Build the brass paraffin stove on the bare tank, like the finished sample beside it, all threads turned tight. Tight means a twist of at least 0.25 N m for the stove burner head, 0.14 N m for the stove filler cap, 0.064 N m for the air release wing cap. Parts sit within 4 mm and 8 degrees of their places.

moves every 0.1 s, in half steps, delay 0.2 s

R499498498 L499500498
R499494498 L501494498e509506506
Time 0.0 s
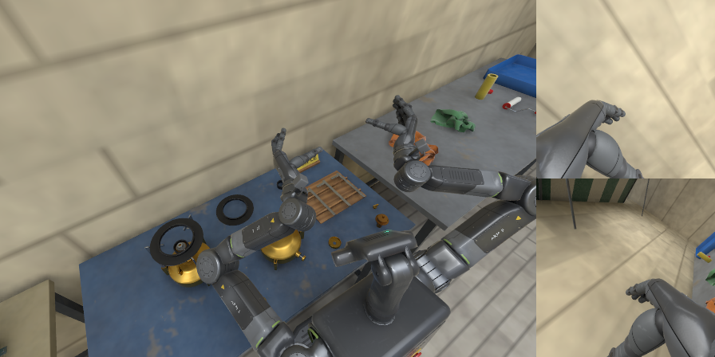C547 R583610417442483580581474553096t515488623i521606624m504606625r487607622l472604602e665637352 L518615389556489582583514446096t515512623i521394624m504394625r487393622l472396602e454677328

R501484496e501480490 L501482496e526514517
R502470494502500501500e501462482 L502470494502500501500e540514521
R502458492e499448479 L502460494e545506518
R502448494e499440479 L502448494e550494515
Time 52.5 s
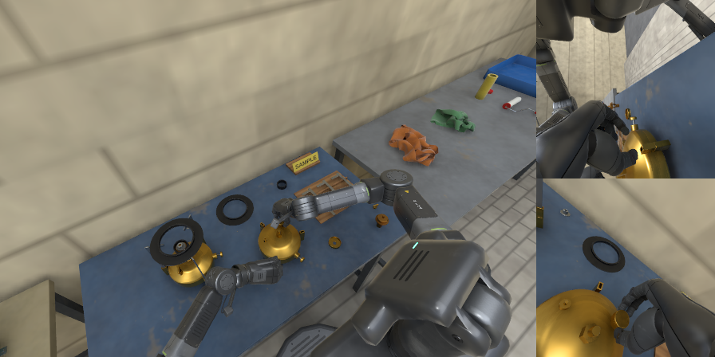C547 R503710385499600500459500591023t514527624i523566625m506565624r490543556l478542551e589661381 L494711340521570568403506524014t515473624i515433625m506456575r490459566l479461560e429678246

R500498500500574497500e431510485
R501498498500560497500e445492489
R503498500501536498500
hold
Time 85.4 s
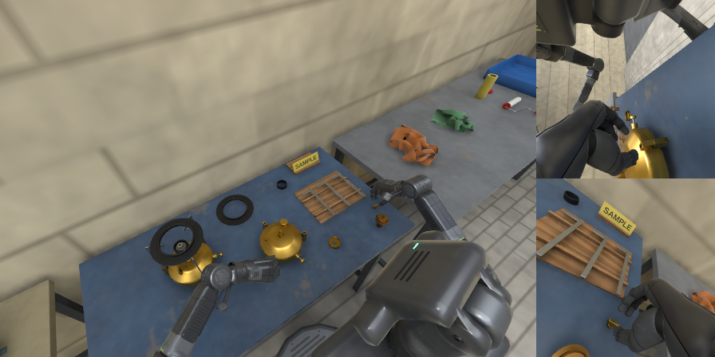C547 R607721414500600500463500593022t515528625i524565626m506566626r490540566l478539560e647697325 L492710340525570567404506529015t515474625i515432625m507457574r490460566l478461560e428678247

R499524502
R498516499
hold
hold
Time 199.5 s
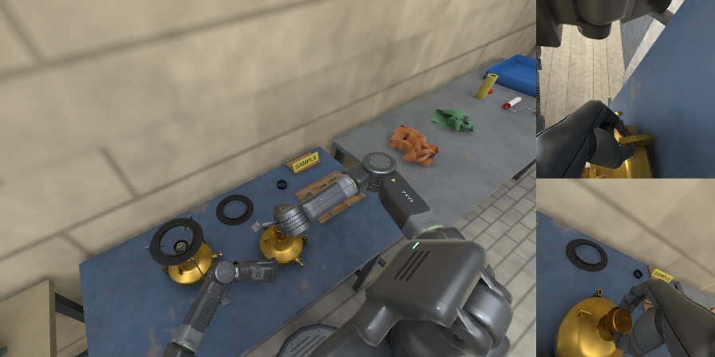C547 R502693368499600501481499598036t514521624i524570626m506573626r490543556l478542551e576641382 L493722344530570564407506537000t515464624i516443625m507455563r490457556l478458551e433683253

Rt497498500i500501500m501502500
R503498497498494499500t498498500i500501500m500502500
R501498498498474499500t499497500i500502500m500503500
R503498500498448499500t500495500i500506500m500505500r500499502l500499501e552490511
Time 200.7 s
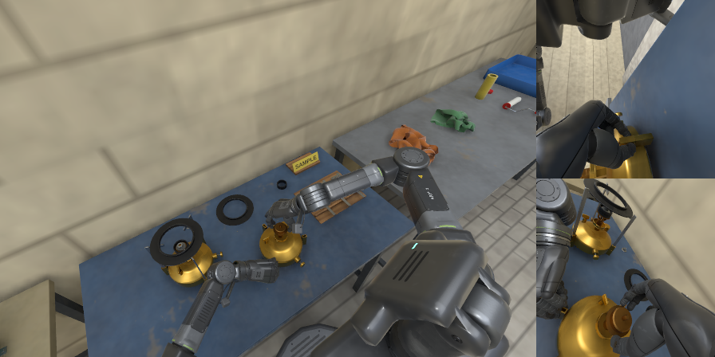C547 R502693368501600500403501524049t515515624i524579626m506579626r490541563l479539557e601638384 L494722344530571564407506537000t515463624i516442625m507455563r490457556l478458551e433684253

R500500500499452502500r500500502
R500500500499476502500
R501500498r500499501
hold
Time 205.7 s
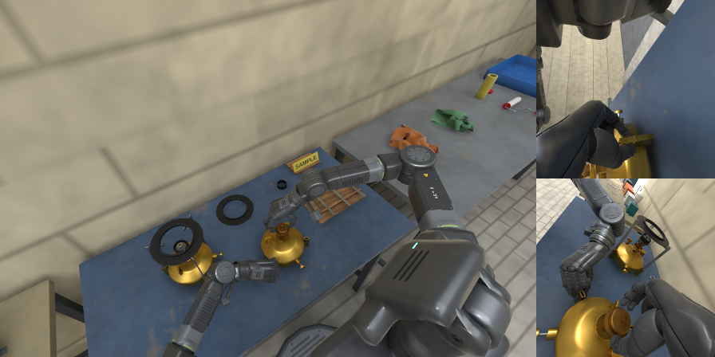C547 R503693368500600499401500485043t515518624i524575625m506576625r491540566l478540559e603637384 L493722344530571564407506537000t515464624i516443625m507455563r490457556l478458551e433684253

R501502498500510500500t500499500i500499500m500499500
R501504498500522500500t501508499i499496500m500496499r500500499
R503504500501532498500t501516497i499493498m500493497r500500497l501500498
R503504500501538498500t502521495i499491498m500490497
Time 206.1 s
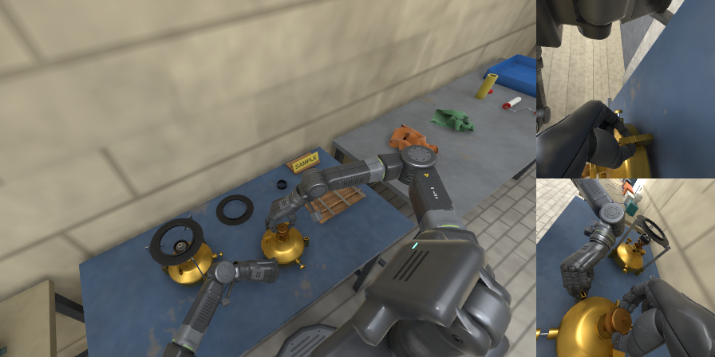C547 R503693367500600499401500489038t515519624i524571625m506573626r491540566l478540559e604637384 L493722344530570564407506537000t515464624i516443625m507455563r490457556l478458551e433684253

R502504501500542500500r500500497l501500497e494488500
R500504503500544500500t506520495i498491498m499489496r499500497
R500504503501538498500l500500498
R500504503501530498500t510521496m499489497r500500497l500500498
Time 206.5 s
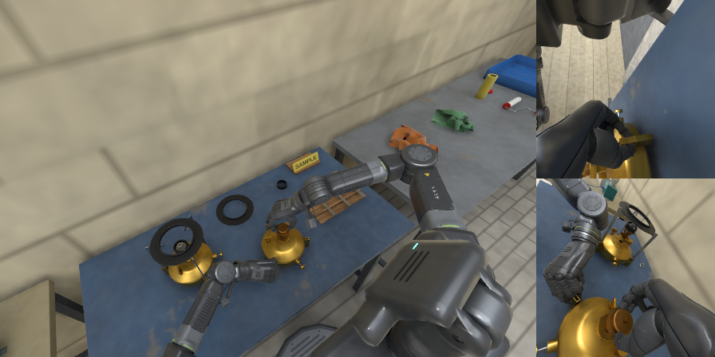C547 R503693367500600499401500512035t510521624i525569625m507573625r491540563l479540557e603636384 L493722344530570564407506537000t515464625i516443625m507455563r490457556l478458551e433684253

R500504500501518498500
Rt511522496m500491498r500501497l500501498
hold
R497504500t512523495r500501498l500501498
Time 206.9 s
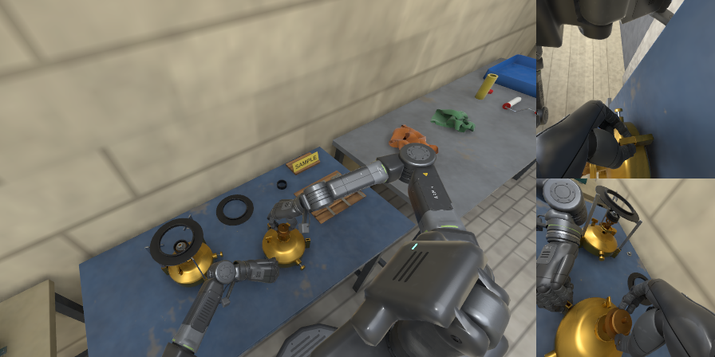C547 R503694367500600500405500532035t510520624i524568625m506571625r490540559l479540554e602636384 L494722344530571564407506537000t515464625i516443625m507455563r490457556l478458551e433684253

R497504500t509517497i499495499m499494498
R501500498t503506500i500498500m500498500r500500501l500499500
R505498497t499500500i500501500m500501500l500499501
R504496495t499499500i500501500m500502500l500500501
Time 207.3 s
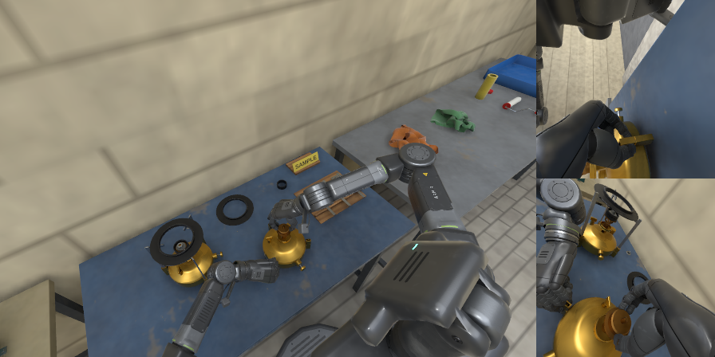C547 R504693368500600500405500532035t511519624i524568625m506570625r490541557l478541552e601635384 L494722344530571564407506537000t515464625i516443625m507455563r490457556l478458551e433684253

R503496497500496500500t499498500i500502500m500503500
R501498498500478500500t500497500i500502500m500503500
R501500498500456500500t501495500i500507500m500505500r500499501l501500501
R501500498500444500500t503497500i500507500r500500502l500500502
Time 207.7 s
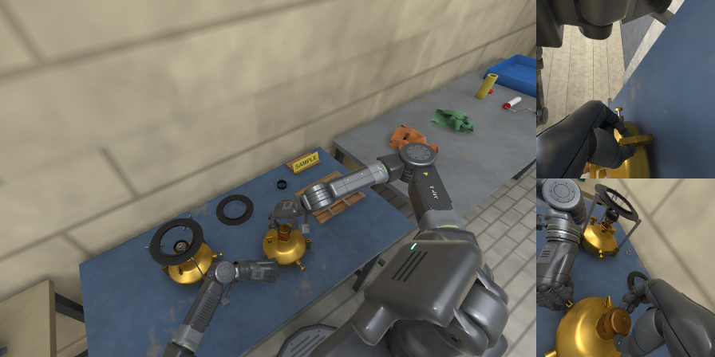C547 R504693367500600500405500530039t510518624i524570625m506573625r490541559l478540553e603635384 L494722344530571564407506537000t515464625i516443625m507455563r490457556l478458551e433684253

R502500501499446502500t503499500m500503500r500500502
R500500500499466502500t503501500r500500502 Lt502487496i501509497
R500500500500486500500t502501500m500501500r500500502l500500502
Rr500500502
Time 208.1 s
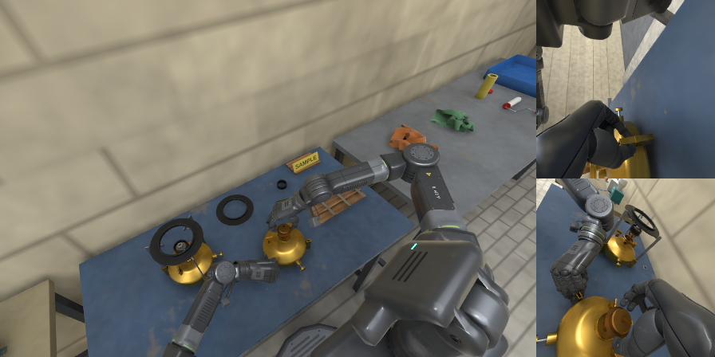C547 R504693367500600500400500498048t512514624i524577625m506577625r490541560l478540555e605636384 L494722344530571564407506537000t515464625i516443625m507455563r490457556l478458551e433684253

Rt501500500r500500502
Rr500500502l500500502
Rr500500502
Rr500500502
Rr500500502l501499502
hold
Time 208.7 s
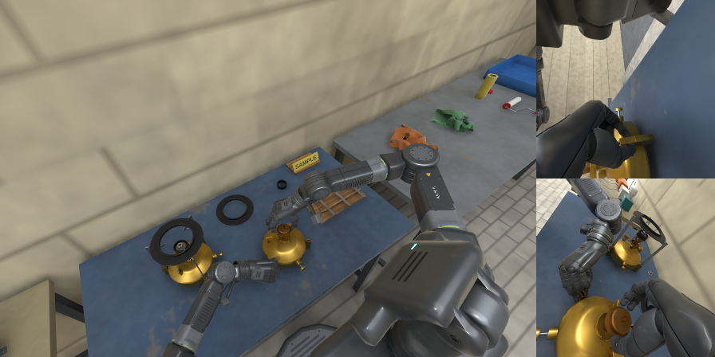C547 R504693367500600500400500492048t515515624i524578625m506578625r490541566l478540559e604636384 L494722344530571564407506537000t515464625i516443625m507455563r490457556l478458551e433684253

Rl501499501
Rt500503500i500498500m500497500
Rt500505500i500495500m500495500
Rm500495500
R501500498t500505500i500495500m500495500
R503500500500502500500t500504500i500496500m500495500
R503502500500510500500t500499500i500496500m500499500
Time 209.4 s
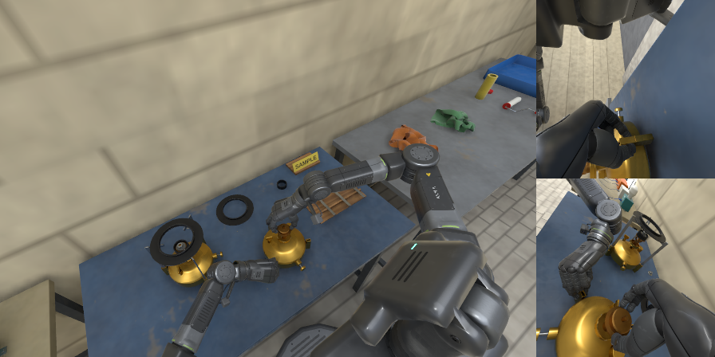C547 R504693367500600500400500492039t515519624i524573625m506573625r490541566l479539560e604636384 L494722344530571564407506537000t515464625i516443625m507455563r490457556l478458551e433684253

R501502498500520500500t501508498i499497499m500495498r500500499l500500499
R503504500500532500500t502519496i499493499m500491497r500500497l500500497
R503504500500538500500t503527492i498490497m500487495l501500497
R503504500500542500500t505526493r500500497e490492499
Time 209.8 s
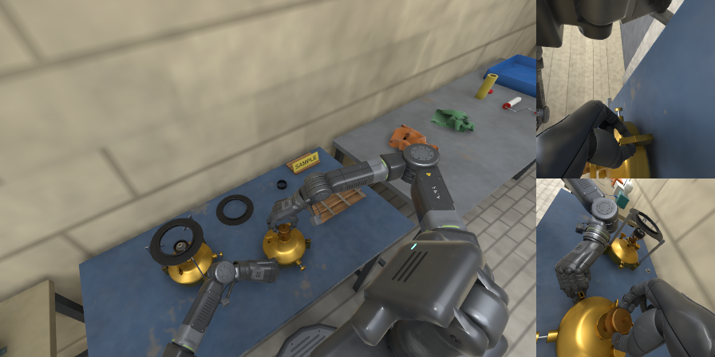C547 R504693367500600500400500499037t514520624i524570625m506573626r490541566l479539560e605636384 L493722344530570564407506537000t515464625i516443625m507455563r490457556l478458551e433684253

R502504501501542498500t507527493i498489497m499484495r500500497l501501498
R500504503501538498500t510527493l500500498
R500504503501532498500m498484495r500500497l500500498
Rt513528493r500500497l500500498
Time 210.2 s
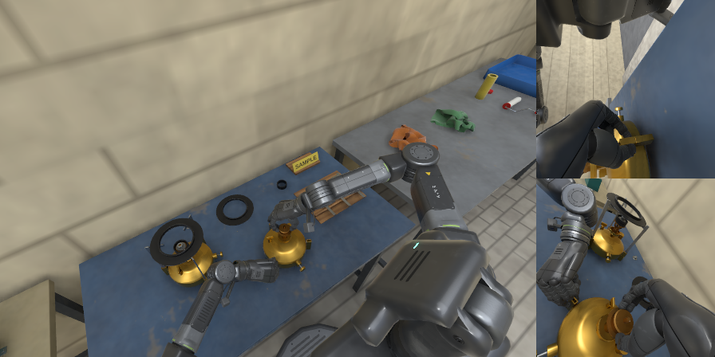C547 R504693366499600500403500526035t509521624i524569625m508573625r490540562l479539556e603635384 L493722345530570564407506537000t515464625i516443625m507455563r490457556l478458551e433683253

hold
R499504502498504499500t513528492m499487496r499501497l500501498
hold
hold
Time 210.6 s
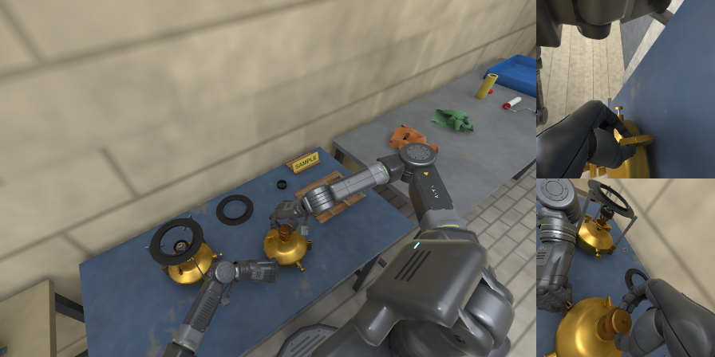C547 R505693367500600500408500538035t511520624i524569625m507571625r491540559l479540554e602635384 L494722344530570564407506537000t515465625i516444625m507455563r490457556l478458551e433683253

R503500497t509522495i498493498m499490497l500500499
R505498497t503507499i499497499m500497499l501500500
R504496495t499499500i501500500m500501500r500500501l500500501
R503496497500496500500t499498500i501501500
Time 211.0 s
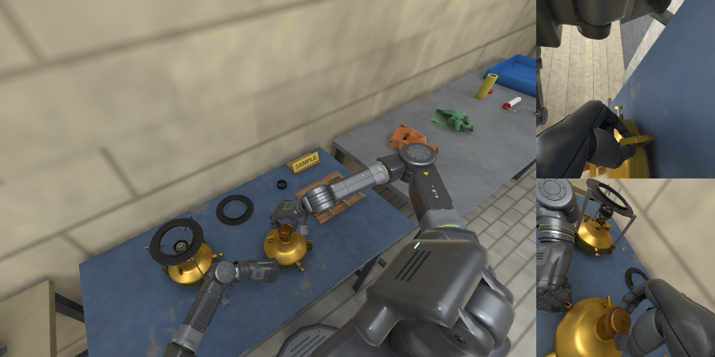C547 R505693367500600500408500539035t512521624i524569625m507571625r490541557l478541552e602635384 L494722344530570564407506537000t515465625i516444625m507455563r490457556l478458551e433683253

R500496497500476500500t500498500i500502500m500502500 Lt503486495
R500500500500456500500t500498500i500503500m500503500
R502502501500444500500t501495500i500506500m500506500r500500501l501499501
R502502501500446500500t502496500i500506501r500498503l500500502
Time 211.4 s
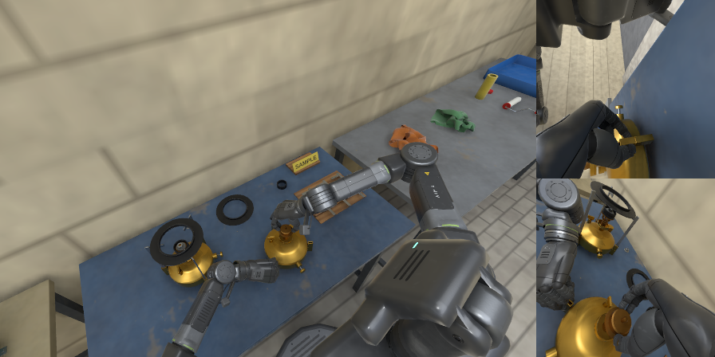C547 R506693366500600499406501533039t511518624i525570625m507573625r490541558l478541553e603635384 L494722344530570564407506537000t515464625i516443625m507455563r490457556l478458551e433683253

R500498500502466501500t503498500l500500503
Ri499502500r500498503l500500503
R501500498500498500500t502501500i499501500r500500502l500500503
Rr500500502
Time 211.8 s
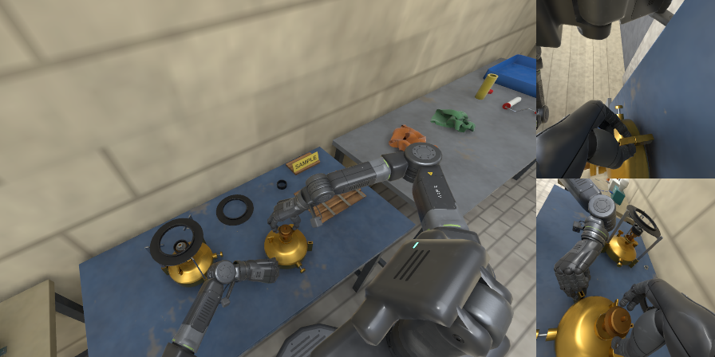C547 R506693367500600500400500500049t513514624i524577625m507578626r490539561l478540555e606635383 L494722344530571564407506537000t515464625i516443625m507455563r490457556l478458551e433683253

Ri500501500r500500502
Rr500500502l501500501
hold
Rr500501501
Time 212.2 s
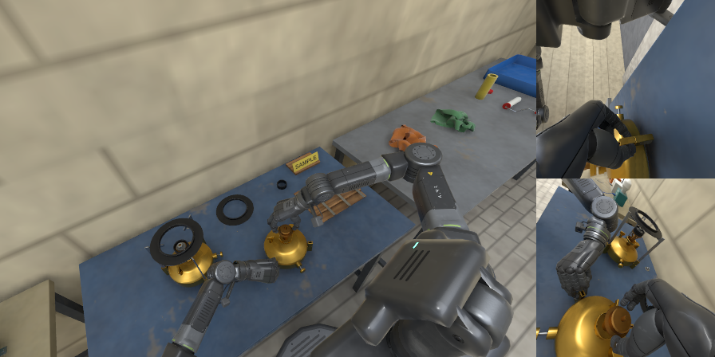C547 R506693367500600500400500499048t515515624i524578625m507579626r490539564l478540558e606635383 L494722344530571564407506537000t515464625i516443625m507455563r490457556l478458551e433683253

Rr500501501l500499501
Rr500501501
Rt500503500i500497500m500497500r500501501
R501498498t500509500i500492500m500495500
R503498497t500510500i500493500m500495500
Rt500504500m500494500
R501500498t501499500i500499500m500499500
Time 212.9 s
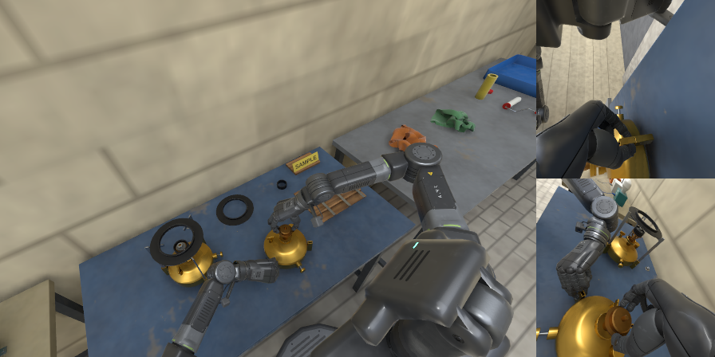C547 R506693366501600500400501499039t515520624i524573625m507575626r490540566l478539559e606635383 L494722344530571564407506537000t515464624i516443625m507455563r490457556l478458551e433683253

R500502500500508500500t501511498i499494499m500493498r500500499l501500499
R500502500500516500500t503525493i499488497m499487495r500500497l501500497e497494503
R500504500500526500500t504534489i498484496m499483494
R500504500500532500500r500500497
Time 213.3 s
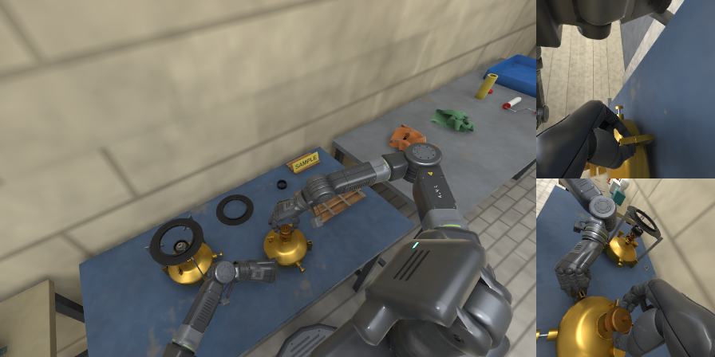C547 R506693366500600500400500504036t514522624i524571625m507574626r490540565l479539558e606635383 L494722344530570564407506537000t515464624i516443625m507455563r490457556l478458551e433683253

R499504502500536500500t507534488i498484496m499482494r500500497l501500498
R496504505500536500500l501501498
R498504506501538498500t511533489i497486496r500500497l500501498
R498504506501536498500t513531490i497488496m499484494r500500497l500500498
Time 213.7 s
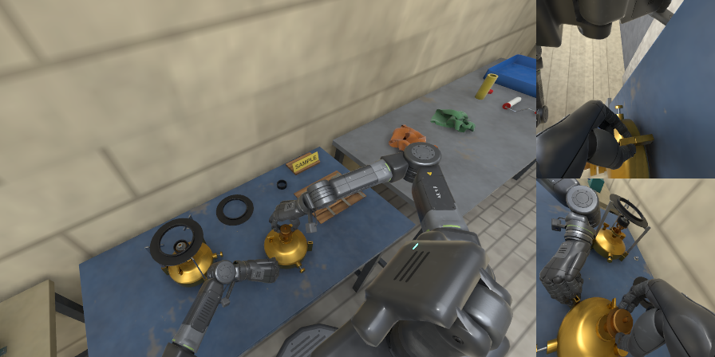C547 R506693366499600500403500524034t509522624i525569625m507573625r490540561l479539556e605635383 L493722344530570564407506537000t515465625i516444625m507455563r490457556l478458551e433684253

R498504506501532498500t515529492i497490497m499486495l500500498 Li501507498
R496504505498526499500t515526493i497491497m499488496r500501498l500501498e477494501
R494504500498516499500t515524494i498491498m499490497r500501498l500501498
R496506499t515523494i498492498m499491497
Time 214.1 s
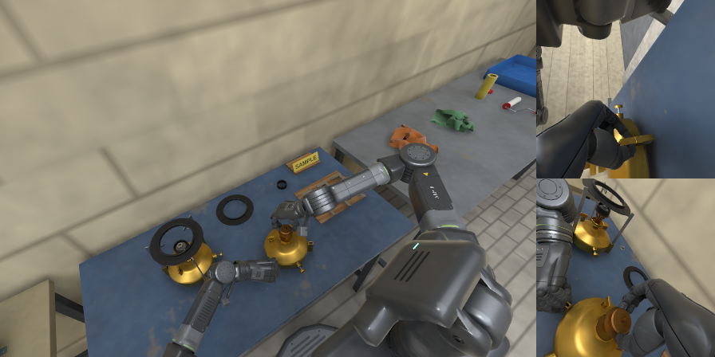C547 R505693367500600500411500546033t509522624i524569625m507571625r490540558l479540553e601635384 L494722344530571564407506537000t515465625i516444625m507455563r490457556l478458551e433684253

Rm500492497r499501499l500501499
Ri498491498
Rt511518496i499493498m500494498 Lt502489497i501506498
Rt504506499i500497499m500498499r501500500 Lt500496499i500502499
Rt500499500i500501500m500501500l500499500 Lt500501500i500499500
Rt500499500i500502500m500502500 Lt500501500
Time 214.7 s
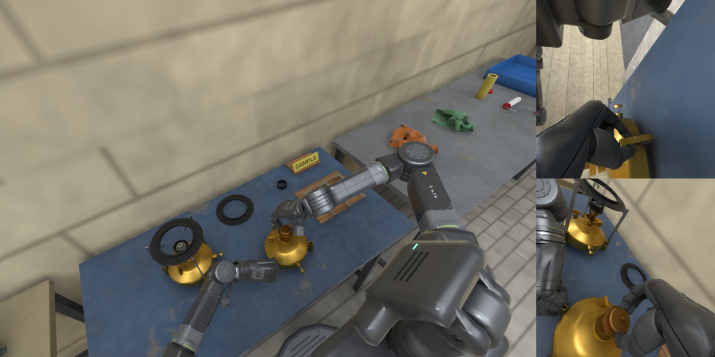C547 R505693367500600499412501548033t510522624i523569625m506570625r490541557l478542551e600634384 L494722344530571564407506537001t516465625i516443625m507455563r490457556l478458551e433684253

Rt501499500i500504500m500503500 Lt500502500i500498500
Rt502500500m500504500 Lt500502500i500497500
Rt503496500i500507500m500506500r500499502l501500501 Lt500506500i499494500m500500502r500501501l500501501
R500500497t506496501i500506501m500505501r500498503l501498503 Lt500507499i499493500m500500504r500501502l500500503
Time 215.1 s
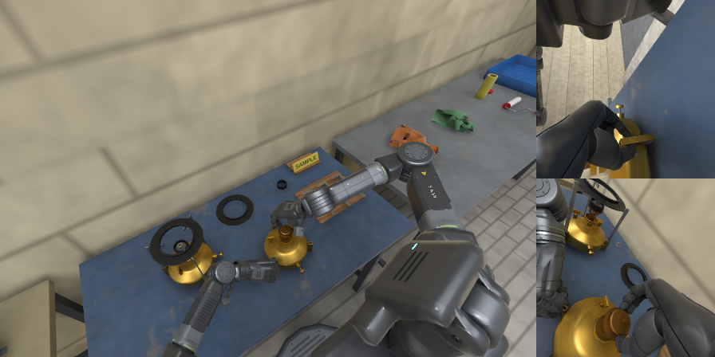C547 R505694367500600499413500549038t508518623i523570625m506572625r491541557l478541551e600634384 L494722344530570564407506537004t516467625i516442625m507455563r490457556l478458551e433684253

Rt509497501m500504501r499499506l501499505 Li499494500m500500505r500502506l500501504
Rt508498501r499500504 Lm500503505r500501504l501502506
Rt507500501i500501500m500501500r499500503l500500502 Lt500501500m499502505r500501507
Rr500500502l500500502 Lm499500505l500501502
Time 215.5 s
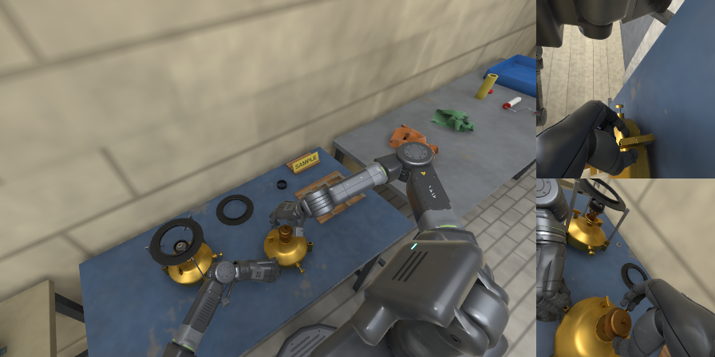C547 R505694367500600499413501549049t514514624i523578625m506578625r490540561l479539555e600634384 L494722344530570564407506537014t516474624i515434625m507455567r490459560l478459554e433684253

R501498498t503502500r500500502 Lr500501503l500500502
R503496497t501502500r500500502l500500502 L500498500m500500502r500500502
R504492498t500503500r500500502l500500502 L500494497m500500502
R503482500t498502500 L497484492r500500501
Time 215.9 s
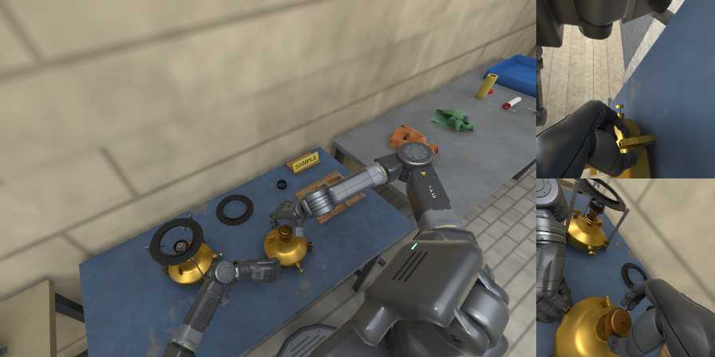C547 R505694367500600499413501549051t518513625i524578625m506578625r490540564l479539557e600634384 L494722344530570564407506537015t515474624i515433625m506457572r490460565l478460558e433684253

R501470498t497501500 L493474486l501501501
R501454498t497500500 L492460479
R501444498 L490452475
R501448498 L491456476e485472481
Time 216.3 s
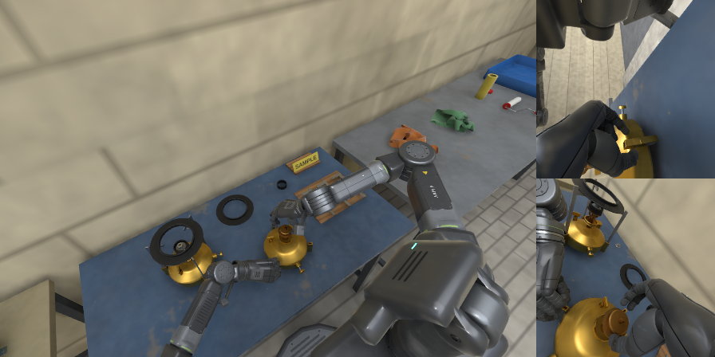C547 R505690366500600499413500549048t517516625i524578625m506578625r490540566l478539559e601633384 L493719343530570564407506537015t515474624i515433625m506457574r490460566l478461559e431683252

R501462498 L493468483e488476487
R500478500 L497482492
hold
hold
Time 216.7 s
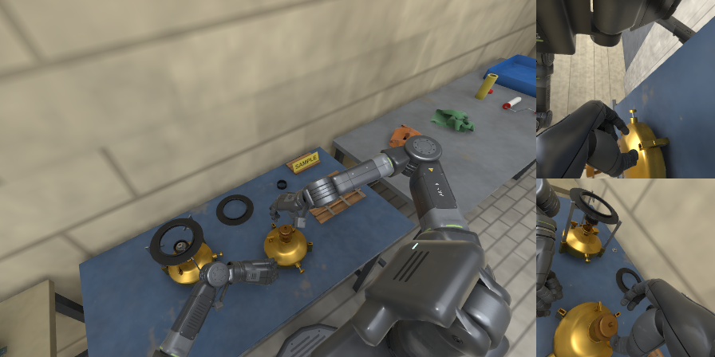C547 R506680366500600499413500549048t515515625i524578625m506578625r490540566l478539559e601627383 L491711339530570564407506537015t515474624i515433625m506457574r490460566l479461560e428677248

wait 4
Rt500499500i500501501m500499500
Rt499493501i498508502m499489495
Rt499484501i495518501m499474480
Rt500477499i495523498m500468461
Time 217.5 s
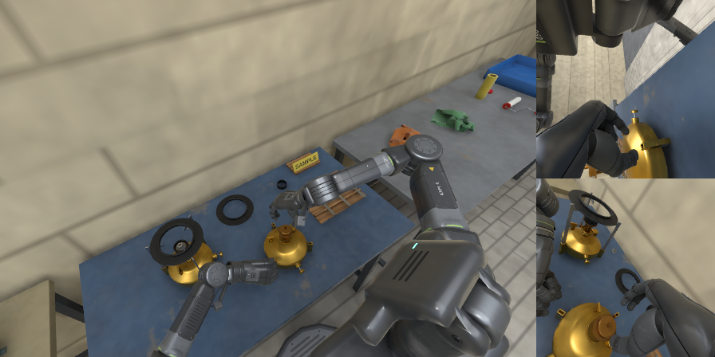C547 R506680366500600499413500549050t515514625i523581627m506576624r490540566l478539559e601627383 L491710338530570564407506537015t515474624i515433625m506457574r490460566l479461560e428677248

Rt501480497i494518496m501478457
hold
Rt500494498m501499488
Rm500500496
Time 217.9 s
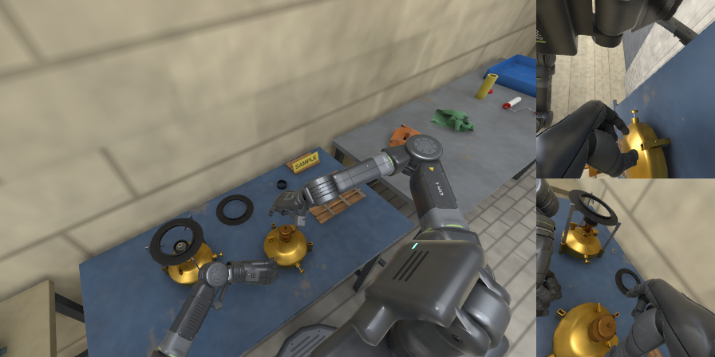C547 R506680366500600499413500549067t515491624i517604625m506544582r490540566l478539559e601627383 L491710338530570564407506537015t515474624i515433625m506457574r490460566l479461560e428677248

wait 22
Rt500506502i499494502
Rt500513502i499486502
Rt500517501i500483501
Ri500487500
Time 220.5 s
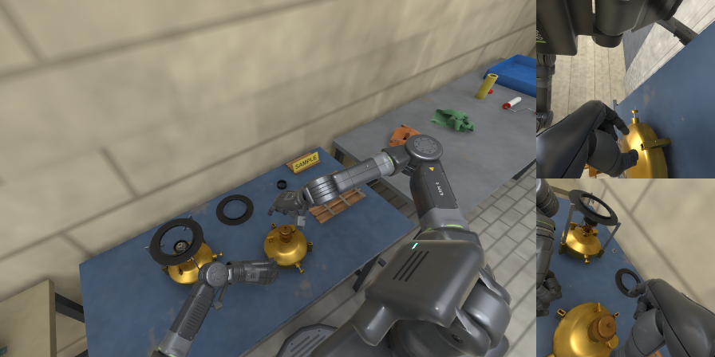C547 R506680366500600499413500549068t515490624i515603625m506544575r490540566l478539559e601627383 L491710338530570564407506537015t515474624i515433625m506457574r490460566l479461560e428677248

Rt500510500i500490500
Rt500511500i500488500
Rt500515500i500488500
Ri500488500
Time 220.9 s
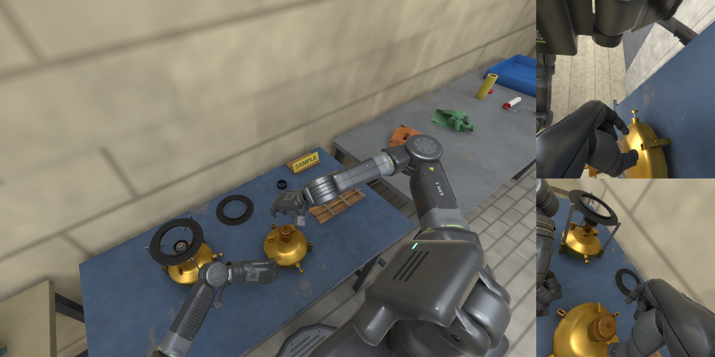C547 R506680366500600499413500549044t515506624i515586625m506544575r490540566l478539559e601627383 L491710338530570564407506537015t515474624i515433625m506457574r490460566l479461560e428677248

Rt500509500i500495500
Rt500501500i500496500
Rt500502500i500498500
Ri500497500
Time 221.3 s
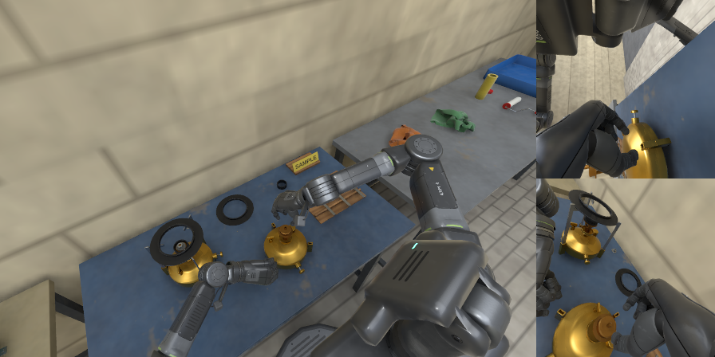C547 R506680366500600499413500549022t515521624i515572625m506544574r490540566l478539559e601627383 L491710338530570564407506537015t515474624i515433625m506457574r490460566l479461560e428677248

Rt501511498i501488498m500500498r500501499l501500499
Rt500501500i500499500m500499500r500500501l500500501
Rt500499500m500500501r500500501
Rt499496501i499506501m500500501
hold
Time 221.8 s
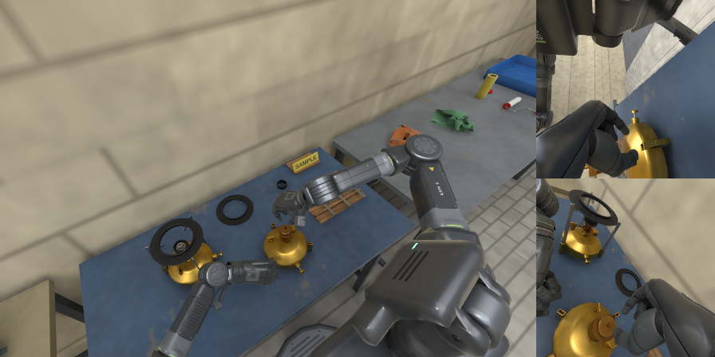C547 R506680366500600499413500549014t515526624i516566625m506543574r490540566l479539559e601627383 L491710338530570564407506537015t515474624i515433625m506457574r490460566l479461560e428677248

hold
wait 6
B500500502
B500501509
B501502522
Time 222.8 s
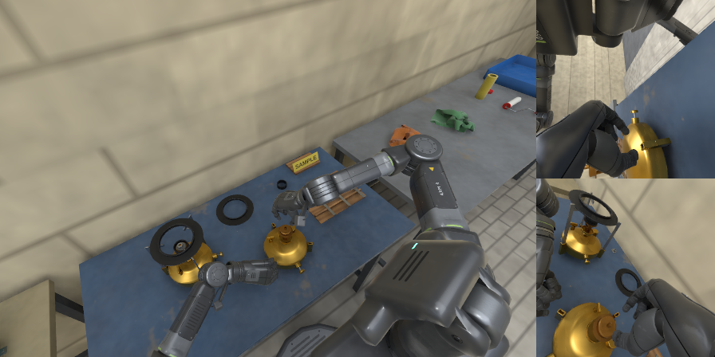C547 R505680366500600499413500549019t515523625i515570626m506544574r490540566l478539560e601627383 L491710338530570564407506537015t515474624i515433625m506457574r490460566l479461560e428677247

L499498499 B502504535
B502506547
B502507556
R500498497 B502508565
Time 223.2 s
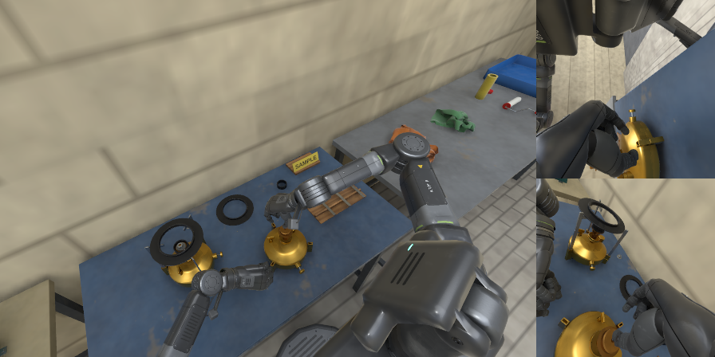C547 R497680363500600499409500542019t515523625i515570626m506544574r490540566l478539560e594627386 L485710334525571566405506530015t515474624i515433625m506457574r490460566l479461560e429677241

B503508572
B503509576
B503509579
B502510579
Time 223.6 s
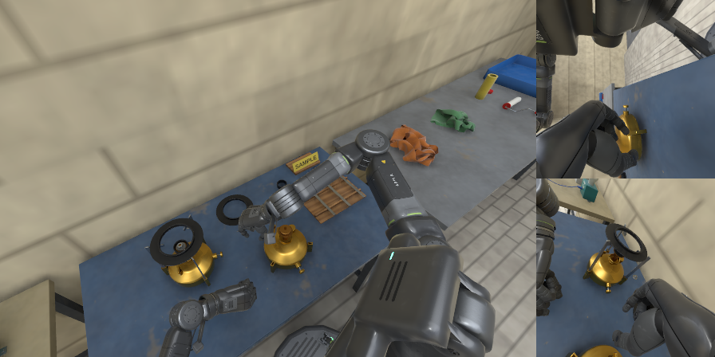C547 R477679349500600499403500524019t515523625i515570626m506544574r490540566l478539560e569627391 L470710319512570570401506511015t515474624i515433625m506457574r490460566l479461560e433677218

B502509575
B503509571
B503508565
B502507557
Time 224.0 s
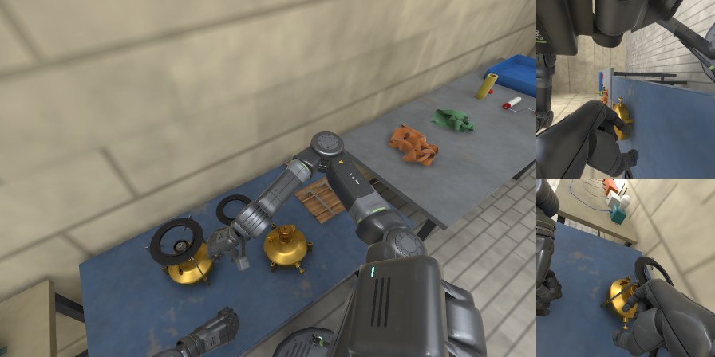C547 R457679329501600499400501501019t515523625i515570626m506544574r490540566l478539560e537627391 L457710298496570571401506488015t515474624i515433625m506457574r490460566l479461560e444677191

B501505546
B501504534
B501502521
B501501509
